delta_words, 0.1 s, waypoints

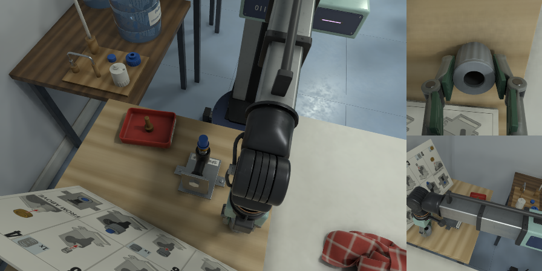R 87 590 162, 0 100 0, 96 0 -27, 41. Camera 617, 1 84 54, 100 -2 0

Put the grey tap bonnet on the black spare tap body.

R up 80 away 10 tipaway 0 close 2
